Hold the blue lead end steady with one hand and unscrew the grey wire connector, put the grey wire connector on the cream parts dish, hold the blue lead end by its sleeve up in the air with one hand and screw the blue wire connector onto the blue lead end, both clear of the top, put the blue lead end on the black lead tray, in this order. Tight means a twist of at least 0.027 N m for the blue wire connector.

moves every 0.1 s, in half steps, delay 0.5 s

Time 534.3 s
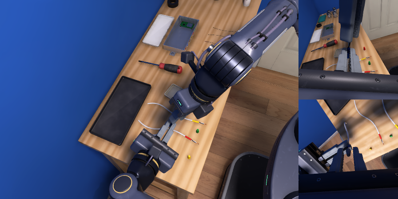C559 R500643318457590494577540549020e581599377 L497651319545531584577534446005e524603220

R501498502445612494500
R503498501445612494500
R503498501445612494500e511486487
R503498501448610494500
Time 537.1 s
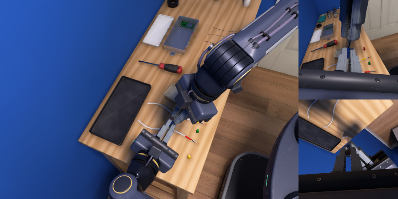C559 R500643318457590494540513409010e586591371 L497650319545531584577534446005e524603220

R503498498554388505500
R503500501552388506500
R503500501552388506500e486522511
R504500500554390508500
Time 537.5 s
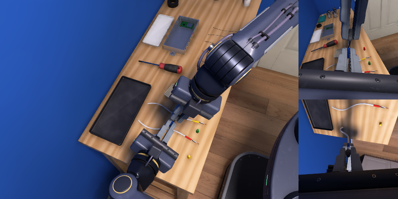C559 R500643319456590494588541474010e584595375 L497651319545531584577534446005e524603220

R504498500554388508500
R503498498552388506500e484522508
R504498500550396505500
R504496500540416504500
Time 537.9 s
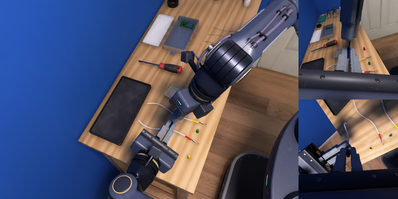C559 R500643319457590494572538557010e580599377 L497651319545531584577534446005e524603220

R505494501528442504500
R504496500513474502500
hold
hold
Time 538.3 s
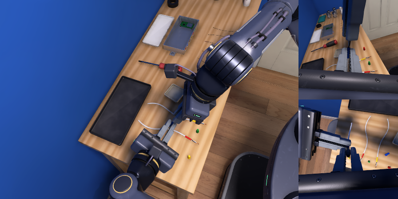C559 R500642318457590494514513598010e578603379 L497651319545531584577534446005e524603220

R503498501500500500500
hold
hold
R505492501
